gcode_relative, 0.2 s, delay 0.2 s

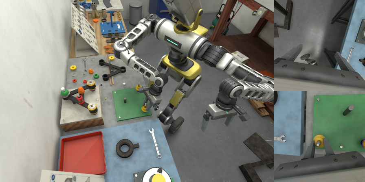R 385 92 58, 33 -9 -94, -26 -96 0, 29. L 303 434 208, 13 22 -97, 87 -50 0, 110. Base. Camera 793 411 836, -45 -44 -78, -73 68 3

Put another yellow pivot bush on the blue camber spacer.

T1 G91 G1 X0.0 Y0.0 Z0.0 A0.0 B0.0 C0.0 S39.6
